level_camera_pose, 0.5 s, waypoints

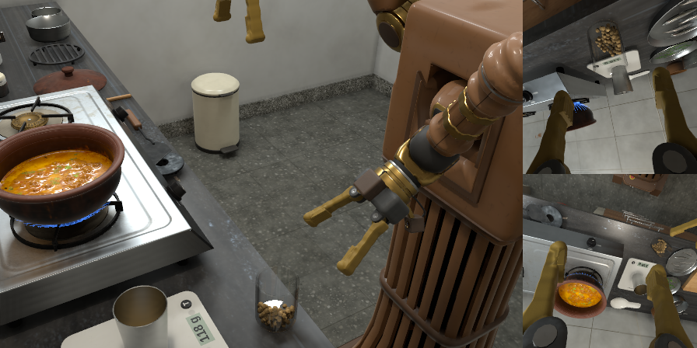R -33 270 815, 0 100 0, 50 0 -87, 100. L 113 529 589, -72 64 -27, 35 0 -94, 100. Camera 670, 1 57 82, 100 -2 0
R492567454500600500550500413100 L528632397428564473535500406100

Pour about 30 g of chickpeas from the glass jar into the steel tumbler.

L529631397428564473535500406100
